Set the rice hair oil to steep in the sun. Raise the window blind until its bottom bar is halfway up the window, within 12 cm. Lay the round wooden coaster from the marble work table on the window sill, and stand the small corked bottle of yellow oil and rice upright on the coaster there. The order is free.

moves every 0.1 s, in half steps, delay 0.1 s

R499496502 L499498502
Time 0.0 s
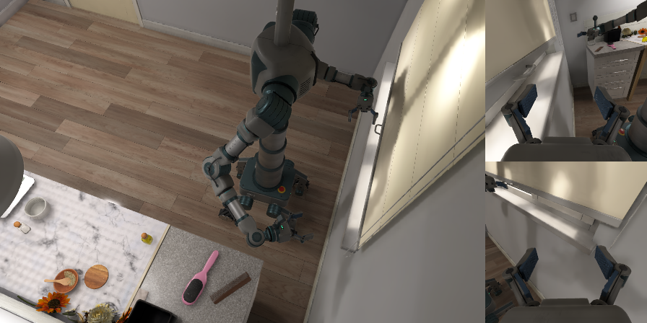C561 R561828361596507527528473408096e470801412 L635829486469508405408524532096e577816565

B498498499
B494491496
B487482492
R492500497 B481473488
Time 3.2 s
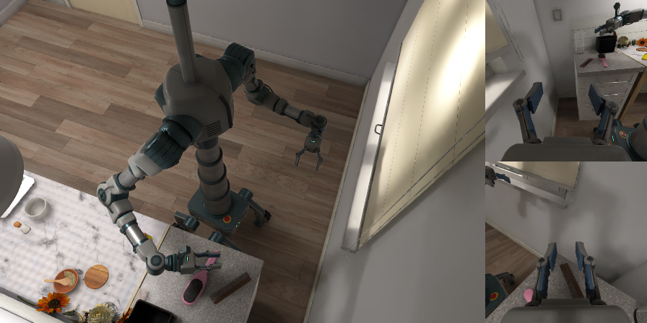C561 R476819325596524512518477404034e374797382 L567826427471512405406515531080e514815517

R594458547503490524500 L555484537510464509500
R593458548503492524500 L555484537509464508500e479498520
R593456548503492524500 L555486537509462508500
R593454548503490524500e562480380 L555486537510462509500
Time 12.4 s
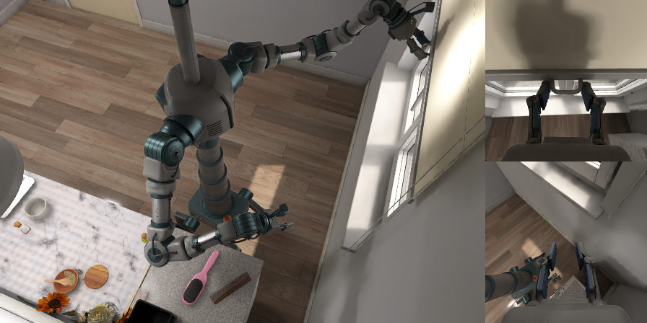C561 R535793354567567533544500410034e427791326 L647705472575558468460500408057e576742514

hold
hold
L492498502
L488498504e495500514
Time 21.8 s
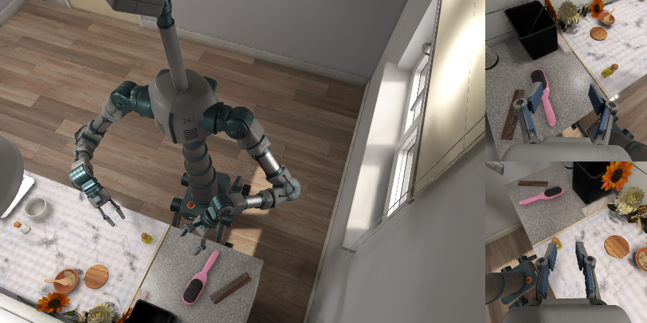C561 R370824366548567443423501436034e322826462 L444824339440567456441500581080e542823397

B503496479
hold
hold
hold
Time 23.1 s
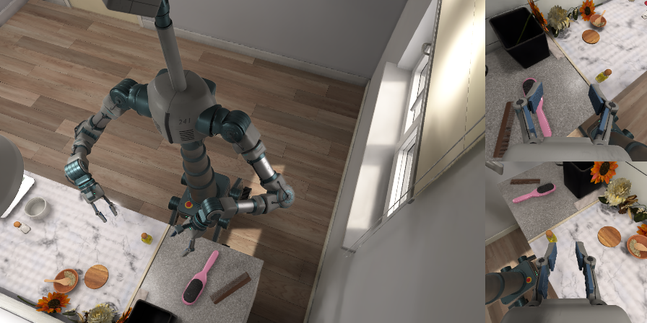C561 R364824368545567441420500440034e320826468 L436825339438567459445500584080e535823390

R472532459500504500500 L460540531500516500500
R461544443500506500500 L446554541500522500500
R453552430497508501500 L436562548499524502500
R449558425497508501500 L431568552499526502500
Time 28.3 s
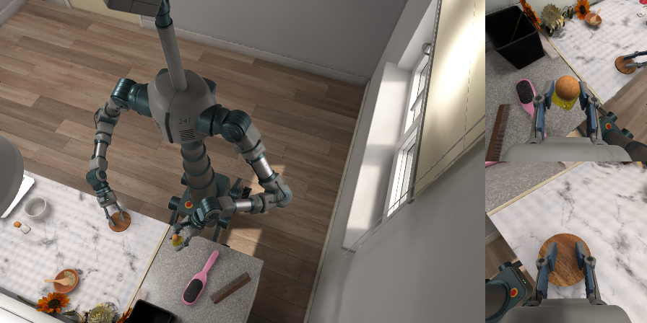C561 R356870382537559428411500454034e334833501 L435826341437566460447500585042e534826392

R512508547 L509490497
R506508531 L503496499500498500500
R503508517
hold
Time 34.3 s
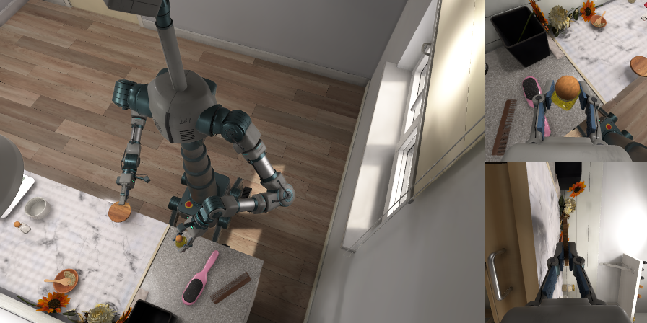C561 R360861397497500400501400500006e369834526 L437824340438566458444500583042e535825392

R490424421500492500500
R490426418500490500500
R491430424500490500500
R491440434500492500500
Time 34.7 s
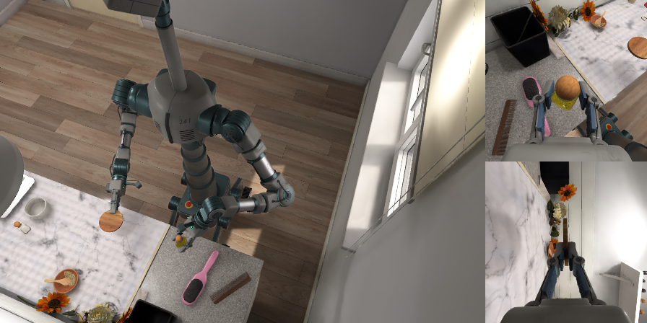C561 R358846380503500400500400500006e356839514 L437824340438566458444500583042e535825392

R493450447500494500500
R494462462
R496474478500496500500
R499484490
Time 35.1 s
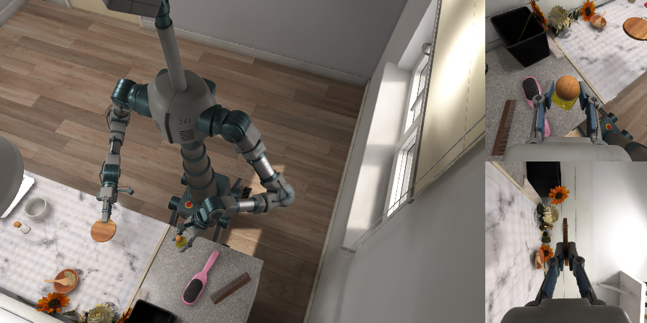C561 R356835368508501400500400499006e345840502 L437824340438566458444500583042e535825392

hold
hold
R499498502
hold
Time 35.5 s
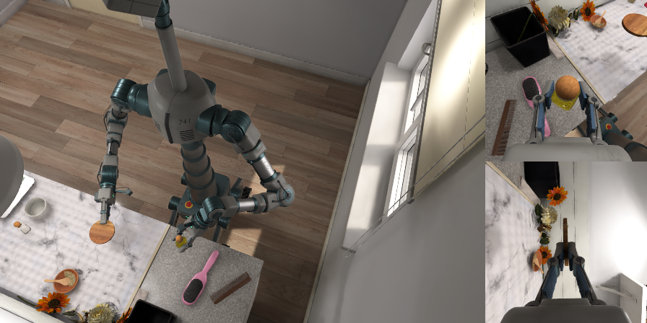C561 R356834366509501400500400499006e343839500 L437824340438566458444500583042e535825392

B500501502
B499502507
B498505514
B498508522
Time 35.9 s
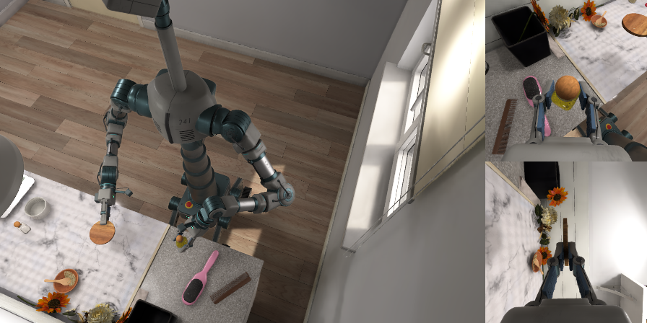C561 R357834365510501400500400499006e343839499 L438824340438567458443500582042e536825393

L506496502500500500500 B497511530
L507498500 B496513538
B495515545
B495518551
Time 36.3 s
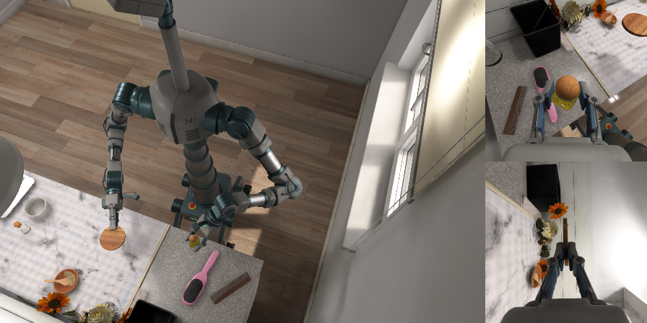C561 R369834358518500402500400500006e345840490 L453824340442567453437500577042e547824401

B494520557
B493521563
B492523568
B491525573
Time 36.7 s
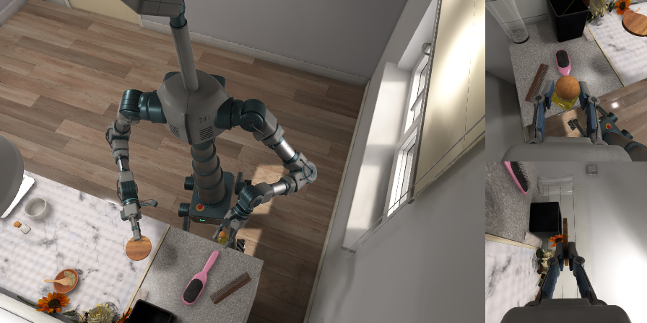C561 R396834348534501406500400500006e350840474 L482824344451567444425500566042e564824420

R502496504 B491526576
B491526580
B490527582
B490528584
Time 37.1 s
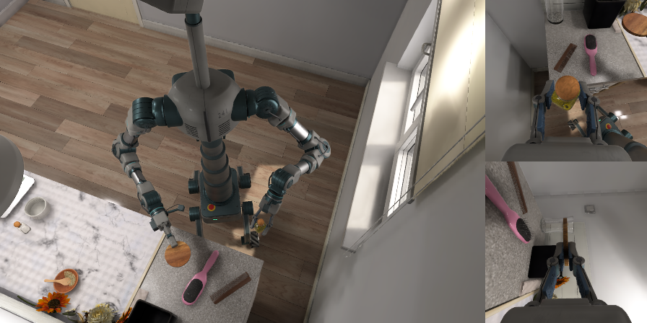C561 R434834342555500416500400500006e361840455 L518824358465567434412500547042e581824449

B490529584
B490529585
B490529584
B490528583
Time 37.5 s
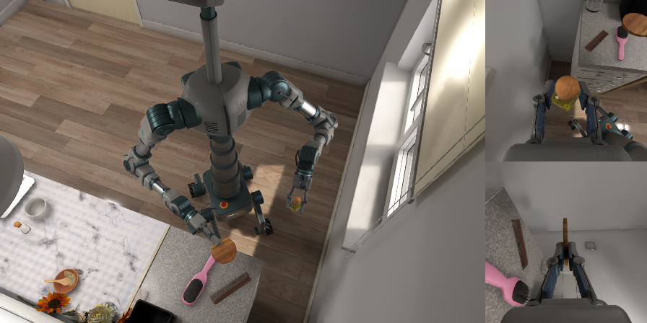C561 R477834346574500433500400500006e378840436 L555824382482567428403500524042e592824486

B490527581
B491526578
B491525575
B492524571
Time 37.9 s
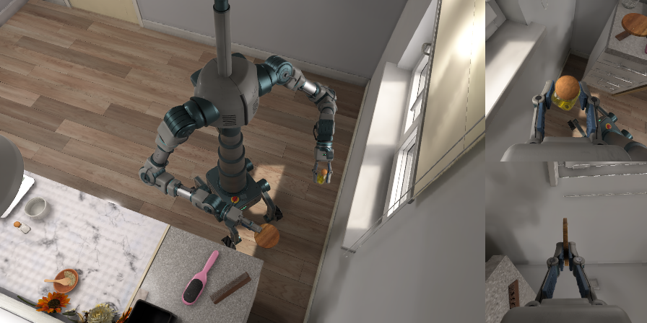C561 R516834360588501452501400500006e398840423 L583824413500567425400499500042e594824523

B492523565
B493521560
B494519555
L496496499501500498500 B495516549
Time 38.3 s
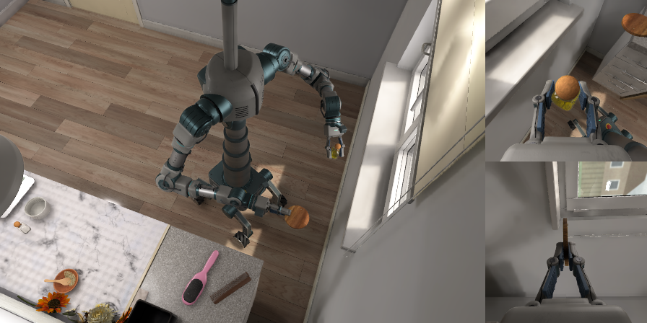C561 R545834378596501471501400500006e416840416 L600824443515567427402499480042e589824553

B496514541
B496511534
B497509527
B498507519
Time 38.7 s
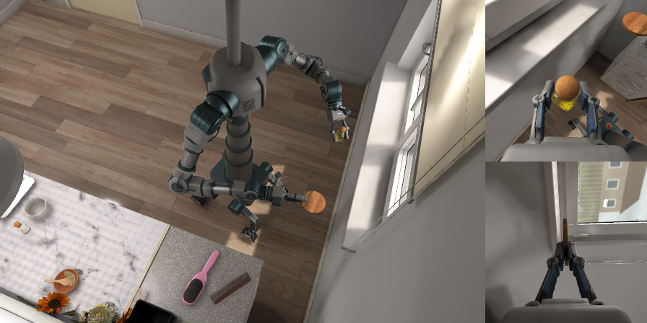C561 R562834392599501483501400500006e429839414 L608824464524567430405500467042e583824571

B499504511
hold
hold
hold
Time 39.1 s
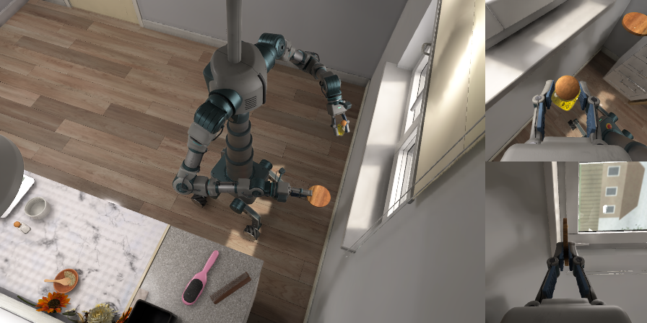C561 R566834397599501487501400500006e433839413 L609824470527567431407500464042e580825577

hold
hold
hold
R506498506 L502496497
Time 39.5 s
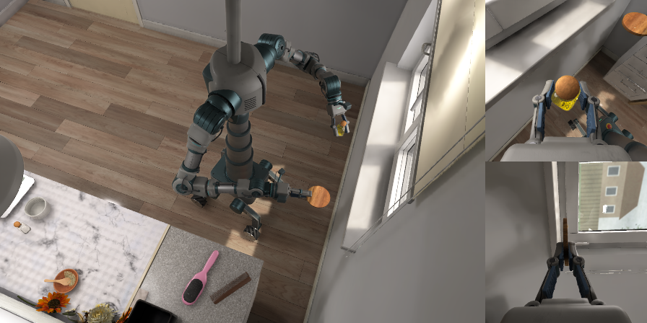C561 R566834396599501487501400500006e433839413 L609824470527567431407500464042e580824577

R517500511 L506496487
R535502519 L514496476500498500500
R551502527 L522496467500496500500
R568506539 L532496456500494500500
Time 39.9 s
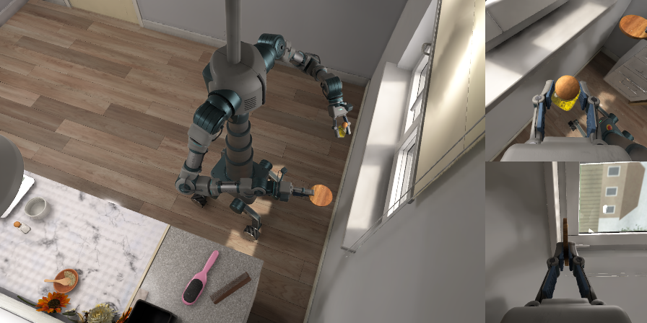C561 R570834398599500487500400500006e437842415 L611824467527567431407500463042e582825573

R583508549500502500500 L535496449
R592508553 L536496447498494499500
R596508555 L536496447498494499500
R595510552 L531494454500496500500
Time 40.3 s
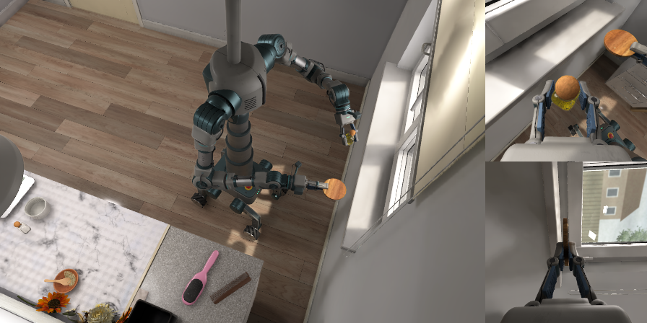C561 R587836407599500486500400500006e455849425 L618824456530567432408500460042e586826561

R590510549 L526494462501496498500
R581510540500500500500 L516496472
R569510530500502500500 L508496484498498499500
R552508516 L503494492
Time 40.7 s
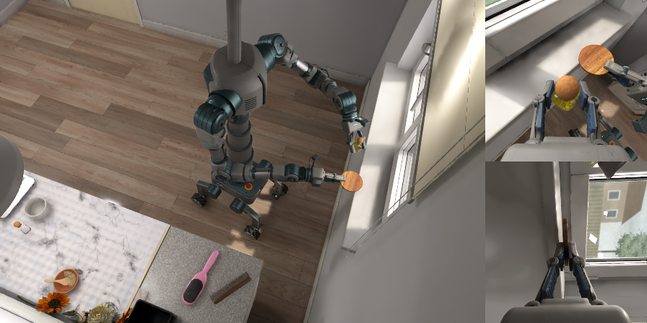C561 R607839417599500486500400500006e475851435 L625824448532567433410500457042e588826551

R537508506
R522506500 L496496499
R509502497
hold
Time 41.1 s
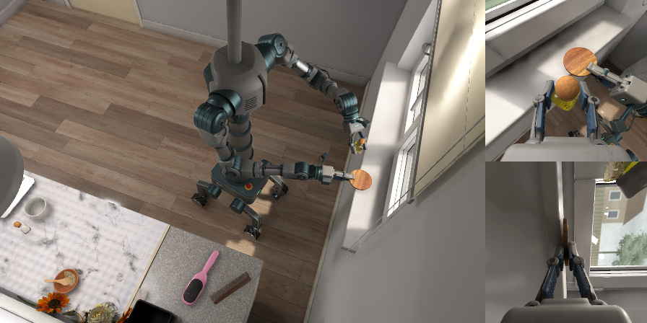C561 R617841420599500485500400500006e484850439 L626824447532567433410500457042e588826550

hold
R497496501
hold
R498498499
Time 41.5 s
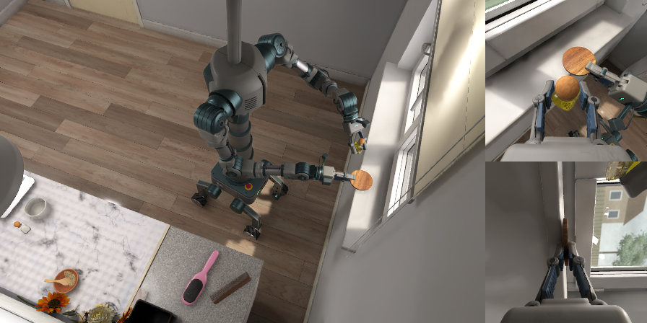C561 R617842419599500485500400500006e484849439 L625824447532567433410500457042e588826550

R499502497
R499504497
R499506497
R499508497
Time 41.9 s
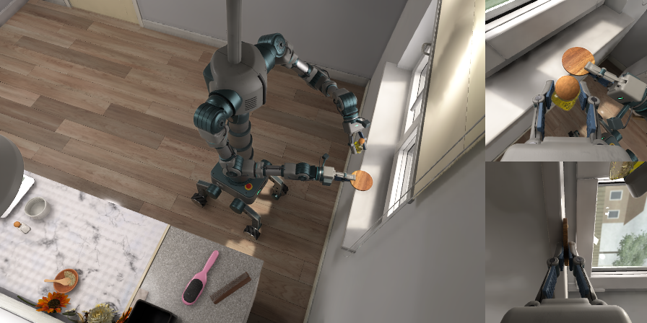C561 R618843419599500485500400500006e485849439 L625824447532567433410500457042e588826550

R497496501500500500500
hold
hold
hold
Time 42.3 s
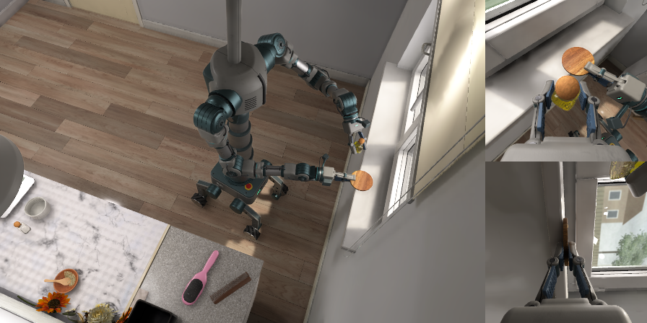C561 R618843419599499485499400500006e485849439 L625824447532567433410500457042e588826550

R496496499
hold
R497498498500500500527
hold
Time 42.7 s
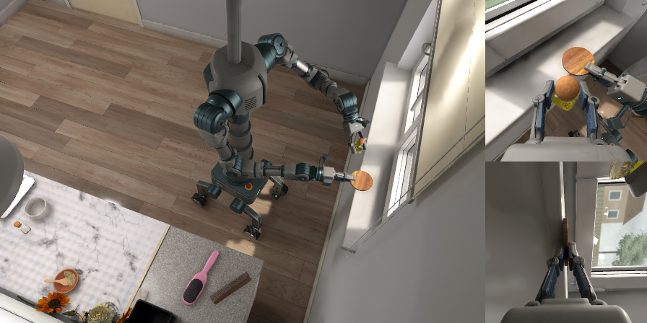C561 R618843419599500485500400500006e485849439 L625824447532567433410500457042e588826550

hold
R497496501
hold
R486496503
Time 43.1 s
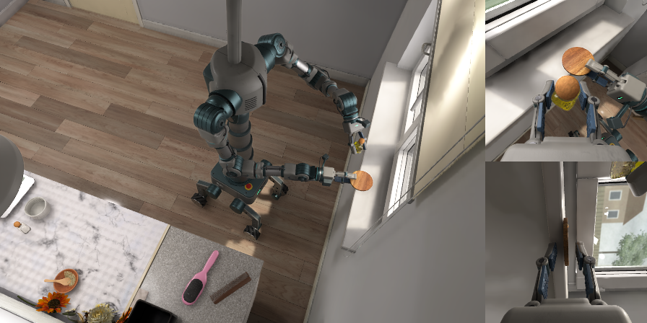C561 R618843419599500485500400500034e485849439 L625824447532567433410500457042e588826550

R473496504
R465490505501500503500
R466482504502500508500
R480472501501500513500
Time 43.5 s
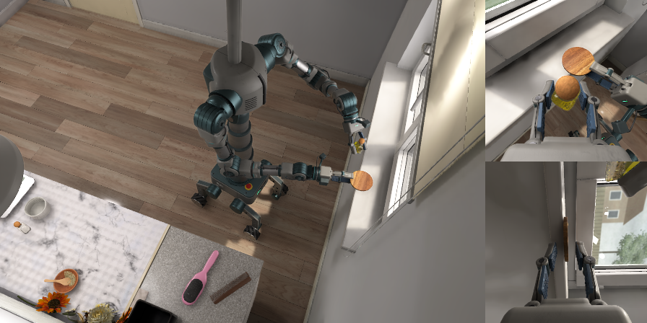C561 R614842420599501485501400500034e481850439 L625824447532567433410500457042e588826550

R497462498502500516500
R511466498503500514500
R521480497502500508500
R527490496501500503500
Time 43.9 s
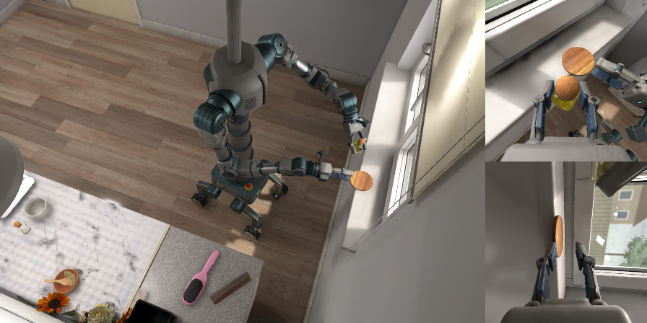C561 R613836420598511485511401499034e482850438 L625824447532567433410500457042e588826550

R531496494
R532498492
R533498494
R528496495
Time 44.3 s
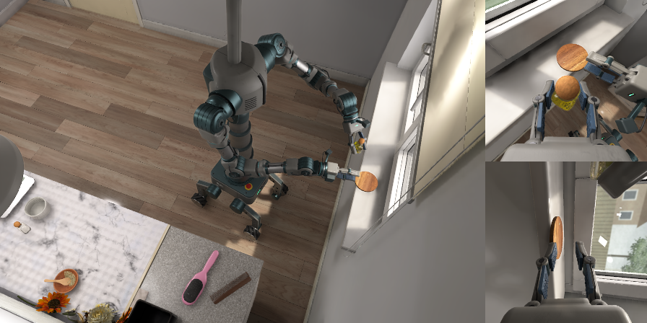C561 R620836419598512485512401498034e489848437 L625824447532567433410500457042e588826550

R519496496
R508496498
hold
hold
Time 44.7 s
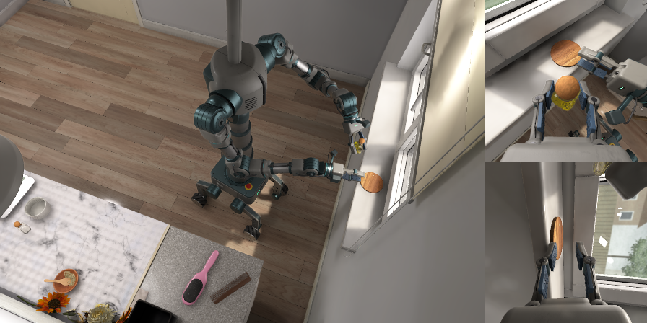C561 R625836418598512485512401498034e493847437 L625824447532567433410500457042e588826550

hold
R498498499
R496498499 L498496496
R484496502 L502498489
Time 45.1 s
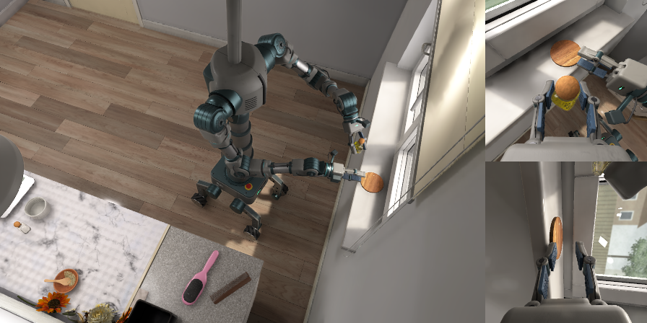C561 R625836418598512485512401498034e494847437 L625824447532567433410500457042e588826550

R468494500e477506492 L508500477
R448490491 L517504456
R427488482 L526506436
R411486471 L535510420
